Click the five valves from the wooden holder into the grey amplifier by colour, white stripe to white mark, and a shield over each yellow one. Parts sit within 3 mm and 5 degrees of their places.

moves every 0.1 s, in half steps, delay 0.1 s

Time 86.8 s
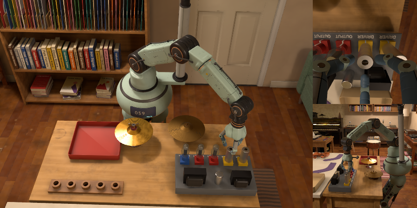C542 R587794498499600500586501448043t500470646i526515646m475514646e530699555

hold
Rt500512500i490494500m510494500
hold
Rt500512500i490494500m510494500
Rt500504499i495497498m505497498
Rt500513494i484491491m516491491
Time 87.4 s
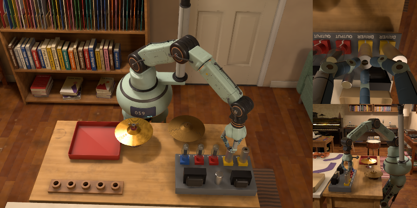C542 R587794498499600500586501448018t500484646i515509646m486508646e530699555

Rt500504499i495497498m505497498
Rt500513494i485491491m515491491
Rt500495503i505503504m495503504
Rt500503499i496498499m504498499
Rt500495503i507504504m493504504
R500502500i504503503m495503503
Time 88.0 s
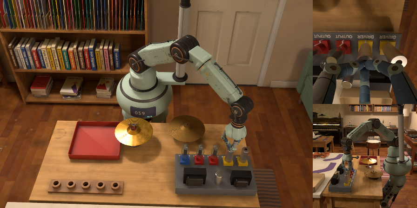C542 R587794498499600500586501448002t500490645i508504644m493504644e530699555

R500506500
R500510500
R500512500
R500516500t500499500
R500520498i501500501
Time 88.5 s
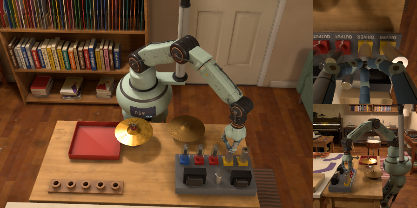C542 R587795498499600499586501448011t500487646i512507646m488507646e530699555

R500524498
R500528500t500499501m499501501
R500532500t500499501
R500536498t500501499i498499499m503499499
R503502496t500506497i492496496m508496496
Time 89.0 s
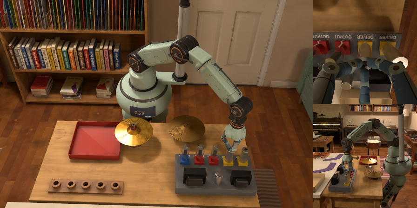C542 R587795498500600499586500448011t500486646i512506645m488506646e530700555

R500502498t500510496i487493493m513493493
hold
hold
Rt500505498
hold
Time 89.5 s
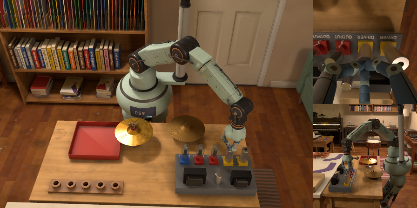C542 R586795498499600500586501448000t500492644i506503643m494503643e530700555

Rt500494503i506504504m494504504
R500490500
R500480502
R500484502
Rm499501500
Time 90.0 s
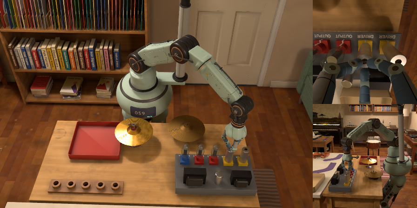C542 R587792498499600500586501448011t500486647i511507647m488506647e530699555

hold
hold
R500484500t500488500i510506500m490506500
R500462500t500477500i521512500m480512500
R501438508t500478500i520511500m480511500
R500426520
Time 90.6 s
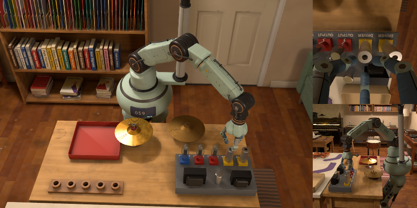C542 R587787499499600500586501448042t500470647i524514647m476514647e529697556

R501426539500500498500
R503438551
R503454547i501501500
R502474535
R501492518
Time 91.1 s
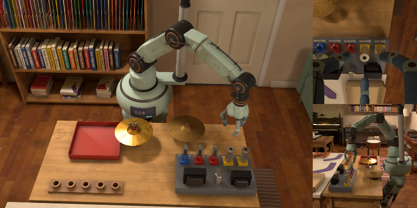C542 R587770510500600499586500448062t500461647i534519647m466519647e524685565

R501498506
hold
hold
hold
hold
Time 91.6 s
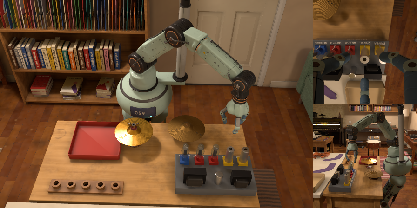C542 R587770511500600500586500448062t500461647i534520647m466519647e524685566

hold
hold
hold
hold
hold
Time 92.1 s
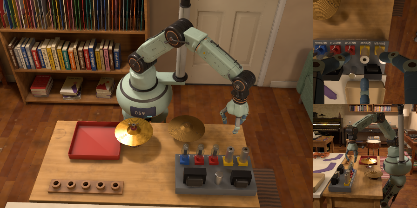C542 R587770511500600500586500448062t500461647i534520647m466519647e524685566

done
